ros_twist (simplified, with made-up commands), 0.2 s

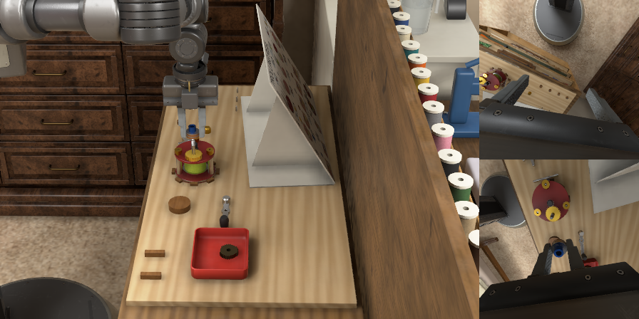R 458 -288 1033, 0 0 -100, 97 -23 0, 28. L 308 77 1149, 0 0 -100, 0 100 0, 110. Base. Camera 243 -1721 1912, 18 82 -55, 98 -22 -1

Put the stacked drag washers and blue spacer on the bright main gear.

right_twist: {linear: {x: 0.019, y: 0.120, z: -0.012}, angular: {x: 0.00, y: 0.00, z: 0.00}}
right_gripper: {position: 0.020}
left_twist: {linear: {x: 0.000, y: 0.000, z: 0.000}, angular: {x: 0.00, y: 0.00, z: 0.00}}
left_gripper: {position: 0.110}
cmd_vel: {linear: {x: 0.000, y: 0.000}, angular: {z: 0.00}}
